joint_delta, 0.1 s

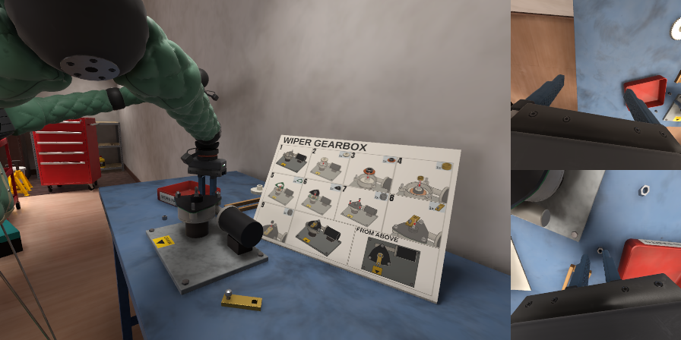R joints 112 42 -117 112 -79 73 18, 723 -159 923, 0 0 -100, -72 69 0, 24. L joints 106 48 -91 95 102 -100 49, 809 276 1123, 0 0 -100, 0 -100 0, 110. Torso joints 583. Camera 518 -903 1183, 44 87 -22, 90 -44 3

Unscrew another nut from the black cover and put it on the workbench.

R543534489505529521673500
